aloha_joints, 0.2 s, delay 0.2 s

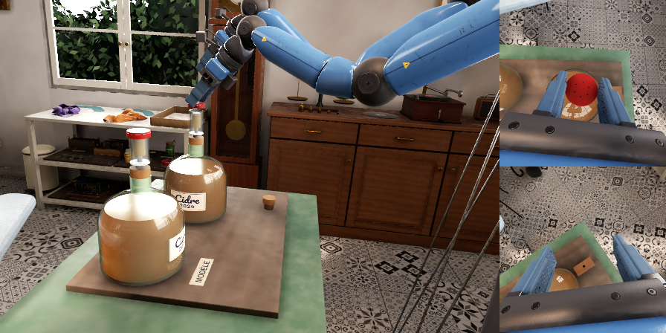R joints 1 45 86 -16 -93 -162, 758 -288 409, 58 -28 -76, -43 -90 0, 80. L joints -29 50 62 -12 -74 -162, 756 -104 339, 63 -11 -77, -18 -98 0, 43. Torso joints 785. Base. Camera 517 861 483, 9 -95 -31, -99 -11 5
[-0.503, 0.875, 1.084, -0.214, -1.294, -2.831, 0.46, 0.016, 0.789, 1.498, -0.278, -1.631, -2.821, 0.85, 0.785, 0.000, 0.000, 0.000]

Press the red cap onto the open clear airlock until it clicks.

[-0.501, 0.866, 1.035, -0.215, -1.245, -2.820, 0.36, 0.016, 0.790, 1.495, -0.278, -1.629, -2.821, 0.85, 0.785, 0.000, 0.000, 0.000]
